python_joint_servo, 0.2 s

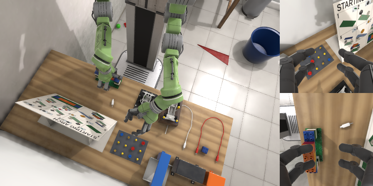R joints -26 -23 91 38 50 -135 76, 447 -23 130, -1 0 -100, 100 -1 -1, 49, tips 18 -33 132, 18 32 132, -18 33 132, -18 -32 132. L joints 15 -10 81 42 64 -100 75, 645 202 240, 56 -42 -72, -60 -80 0, 50, tips 18 33 147, 18 -33 147, -18 -34 147, -18 33 146. Torso joints 732. Base. Camera 784 248 1088, -33 -8 -94, -36 93 5
right.servo_j([-0.445, -0.409, 1.593, 0.663, 0.875, -2.352, 1.329])
right.gripper.move(0.049)
right.move_thumb(0.018, -0.033, 0.132)
right.move_index(0.018, 0.032, 0.132)
right.move_middle(-0.018, 0.033, 0.132)
right.move_ring(-0.018, -0.032, 0.132)
left.servo_j([0.253, -0.175, 1.421, 0.732, 1.122, -1.748, 1.304])
left.gripper.move(0.050)
left.move_thumb(0.018, 0.033, 0.147)
left.move_index(0.018, -0.033, 0.147)
left.move_middle(-0.018, -0.034, 0.147)
left.move_ring(-0.018, 0.033, 0.146)
torso.move(0.732)
base.move(0.000, 0.000, 0.000)

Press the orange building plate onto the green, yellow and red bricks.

right.servo_j([-0.380, -0.255, 1.502, 0.595, 0.859, -2.327, 1.247])
right.move_thumb(0.018, -0.033, 0.133)
right.move_index(0.018, 0.033, 0.132)
right.move_middle(-0.018, 0.033, 0.133)
right.move_ring(-0.018, -0.033, 0.132)
left.servo_j([0.303, -0.151, 1.416, 0.707, 1.156, -1.785, 1.274])
left.move_middle(-0.018, -0.033, 0.147)
